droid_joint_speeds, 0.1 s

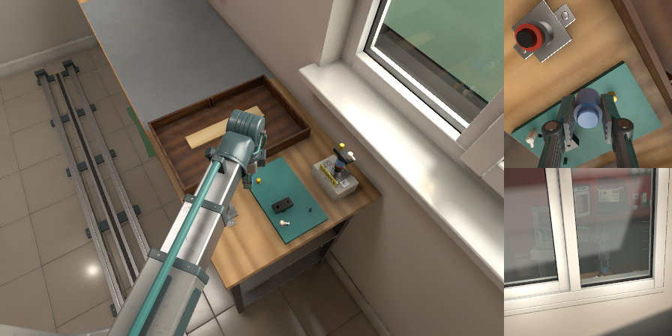R joints -58 93 93 79 0 -93 71, 390 533 878, 1 0 -100, 24 97 0, 27. Torso joints 580. Base. Camera 316 92 1659, 10 52 -85, 98 -20 -1

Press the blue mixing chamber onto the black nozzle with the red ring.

[-0.16, 0.05, -0.080, -0.079, -0.01, -0.03, -0.13, 1.00, 0.000, 0.000, 0.000, 0.00]
